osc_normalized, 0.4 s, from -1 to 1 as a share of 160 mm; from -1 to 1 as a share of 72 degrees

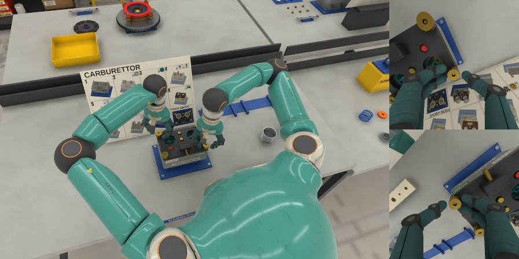R 338 -106 134, 1 0 -100, 81 59 1, 27, tips 0 -23 145, 12 22 147, -12 22 146. L 482 9 134, 0 1 -100, 74 67 1, 28, tips 0 23 146, 12 -22 147, -12 -22 147. Base. Camera -35 287 932, 45 -40 -80, -60 -80 6

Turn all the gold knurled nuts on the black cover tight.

[0.007, -0.004, -0.014, 0.001, 0.000, 0.588, 0.73, 0.000, 0.034, 0.000, 0.000, -0.039, 0.001, 0.000, -0.033, 0.000, -0.006, 0.000, -0.013, 0.001, -0.001, 0.595, 0.77, 0.000, -0.056, 0.000, 0.000, 0.045, 0.000, 0.000, 0.040, 0.001, 0.000, 0.000, 0.000]
